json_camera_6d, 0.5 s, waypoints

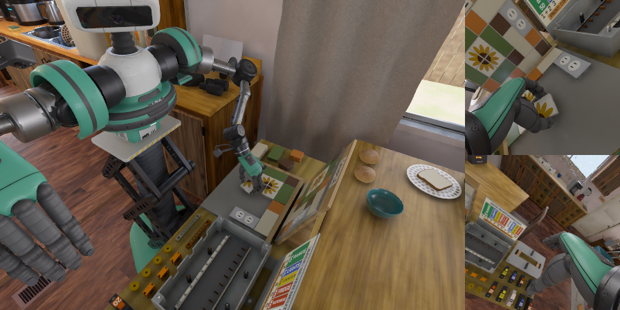R -223 90 295, -2 76 65, 85 36 -39, 96, tips 15 -12 123, 21 106 124, 4 106 125, -13 107 122, -28 104 102. L 66 119 948, -1 75 67, -70 -48 53, 47, tips 15 -15 124, 24 -77 125, 7 -77 125, -10 -40 62, -21 -40 56. Base. Camera 1556, 2 -75 -66
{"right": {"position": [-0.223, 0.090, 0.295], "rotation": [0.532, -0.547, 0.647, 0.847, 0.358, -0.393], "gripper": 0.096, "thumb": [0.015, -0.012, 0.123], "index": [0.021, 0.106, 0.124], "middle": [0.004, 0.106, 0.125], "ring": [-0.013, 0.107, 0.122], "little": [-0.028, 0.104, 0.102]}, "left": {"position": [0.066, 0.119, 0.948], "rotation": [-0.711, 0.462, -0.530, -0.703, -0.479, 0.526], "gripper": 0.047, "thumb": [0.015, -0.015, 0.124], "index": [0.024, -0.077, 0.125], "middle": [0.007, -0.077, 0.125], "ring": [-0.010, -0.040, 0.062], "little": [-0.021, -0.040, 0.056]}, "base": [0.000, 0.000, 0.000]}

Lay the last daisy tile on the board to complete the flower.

{"right": {"position": [-0.223, 0.089, 0.295], "rotation": [0.532, -0.546, 0.647, 0.847, 0.358, -0.393], "gripper": 0.096, "thumb": [0.015, -0.012, 0.123], "index": [0.021, 0.106, 0.124], "middle": [0.004, 0.106, 0.125], "ring": [-0.013, 0.107, 0.122], "little": [-0.028, 0.104, 0.102]}, "left": {"position": [0.078, 0.115, 0.944], "rotation": [-0.992, 0.081, -0.102, -0.130, -0.663, 0.737], "gripper": 0.032, "thumb": [0.015, -0.029, 0.122], "index": [0.023, -0.069, 0.125], "middle": [0.006, -0.070, 0.123], "ring": [-0.010, -0.041, 0.057], "little": [-0.021, -0.041, 0.053]}, "base": [0.000, 0.000, 0.000]}
